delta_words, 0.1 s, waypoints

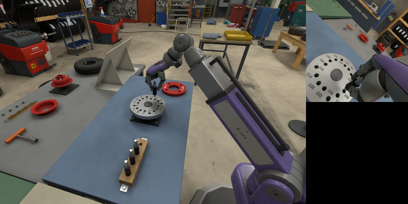R 6 359 611, 0 100 0, -99 0 15, 12, tips 16 34 122, 24 61 122, 6 61 122, -8 28 64, -17 31 56. Camera 492, -1 59 81, 100 1 0

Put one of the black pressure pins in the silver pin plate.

R right 2 down 9 away 5 tipaway 0 close 12t501509497i499495499m500496498r500500499l500500502
